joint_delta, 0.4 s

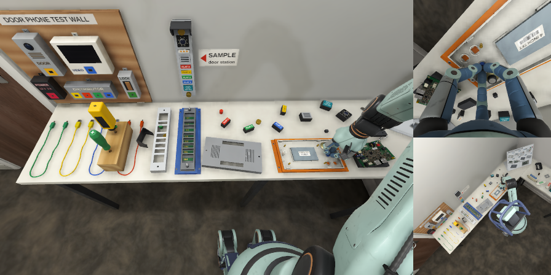R joints 36 32 108 10 32 -66, 361 -285 37, 1 -1 -100, 92 38 0, 5, tips 0 -10 147, 10 6 147, -10 5 147. Torso joints 249. Base. Camera 42 209 682, 52 -1 -85, -1 -100 0

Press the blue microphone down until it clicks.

R500503500501497499495t500506499i493496498m507497498 B500500500
